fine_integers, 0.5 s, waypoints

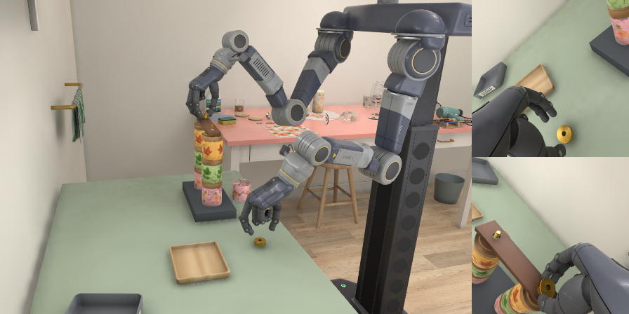R 578 -64 1074, 0 0 -100, 96 26 0, 21, tips 15 28 124, 24 64 125, 6 65 125, -10 40 58, -21 39 53. L 504 269 853, -1 0 -100, -100 3 1, 41, tips 15 -19 124, 24 -75 125, 6 -75 125, -10 -41 66, -22 -39 60. Base. Camera 838 1118 1344, -28 -91 -32, -96 28 3
57825,-6413,107411,-19029,-24964,19,2148,1460,2799,12381,2370,6361,12530,646,6534,12490,-952,4002,5831,-2113,3940,5297,50411,26887,85331,21858,-22484,-25,4144,1474,-1858,12442,2378,-7492,12515,590,-7512,12534,-1032,-4051,6600,-2165,-3914,5962,0,0,0

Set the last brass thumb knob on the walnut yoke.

57851,-6492,107297,-29212,-11565,74,667,1645,3872,12088,2262,5726,12310,607,5873,12277,-1052,4179,5650,-2091,3988,5233,50426,26919,85319,21863,-22490,-29,4201,1496,-1866,12445,2382,-7496,12513,586,-7499,12553,-1033,-4049,6610,-2149,-3869,5966,-2,28,-1
